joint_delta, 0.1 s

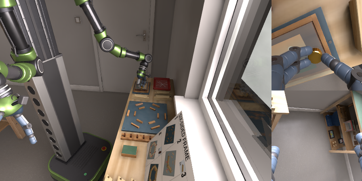R joints 52 -17 135 22 -109 23, 347 -473 347, 53 -50 -68, 8 -77 63, 126, tips 0 -75 146, 12 74 147, -12 74 147. L joints 42 14 57 23 -104 35, 392 450 59, 0 1 -100, -20 -98 -1, 15, tips 0 16 144, 12 -16 145, -12 -16 145. Torso joints 822. Base. Camera 806 -595 722, -34 77 -53, 91 41 0

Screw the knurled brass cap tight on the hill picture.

R499500501500500501500i500500500m500500500 L449535448300443192486t500484493i500511496m500512496 B500500500
